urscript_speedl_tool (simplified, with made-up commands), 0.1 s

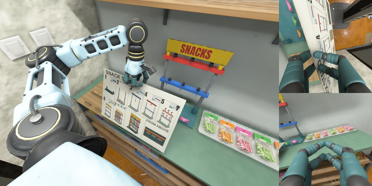R 354 508 -86, 58 21 79, 77 19 -62, 0, tips 19 -7 130, 19 6 130, -19 7 130, -19 -6 130. L -19 344 369, -4 100 -9, -68 -9 -72, 0, tips 19 -18 113, 19 -29 133, -19 -21 133, -19 -11 114. Base. Head 42 46. Camera 663, 0 72 69, 100 0 0

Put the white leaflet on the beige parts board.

right: speedl(in_tool([0.000, -0.003, 0.000, 0.00, 0.00, 0.00]), a=5)
right: rq_move(255)
right: set_thumb([0.000, 0.000, 0.000])
right: set_index([0.000, 0.000, 0.000])
right: set_middle([0.000, 0.000, 0.000])
right: set_ring([0.000, 0.013, 0.002])
left: speedl(in_tool([-0.212, 0.031, 0.000, 0.00, 0.00, 0.00]), a=5)
left: rq_move(255)
left: set_thumb([0.000, 0.000, 0.000])
left: set_index([0.000, 0.000, 0.000])
left: set_middle([0.000, 0.000, 0.000])
left: set_ring([0.000, 0.000, 0.000])
set_base([0.000, 0.000, 0.00])
set_head([0.00, 0.00])
